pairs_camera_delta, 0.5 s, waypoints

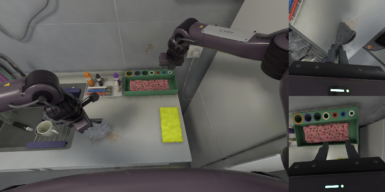R 121 -153 755, -8 24 97, 100 -1 9, 45. L -239 112 589, 0 39 92, 59 75 -32, 8. Base. Camera 767, 0 -56 -83

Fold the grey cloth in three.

R: rotation rx=+0.0 ry=-0.1 rz=+0.0 | L: position x=+22 y=+0 z=-5 rotation rx=+1.5 ry=-6.4 rz=-16.0 grip=-2 | base forward=+0 left=+0 turn_left=+0.0
